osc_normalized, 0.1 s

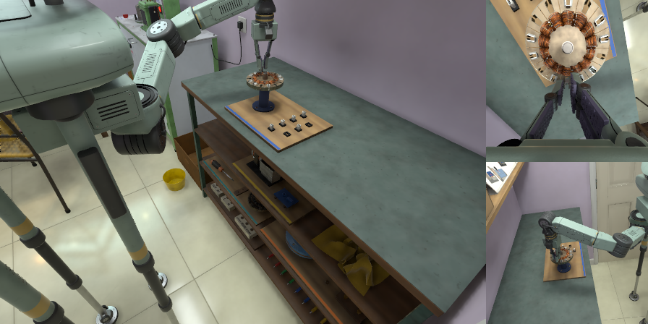R 763 145 162, 0 0 -100, -88 48 0, 12. Base. Camera 103 -601 545, 45 59 -67, 80 -60 0

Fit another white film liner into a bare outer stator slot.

[0.003, -0.002, -0.010, 0.000, 0.000, 0.000, 0.85, 0.000, 0.000, 0.000]
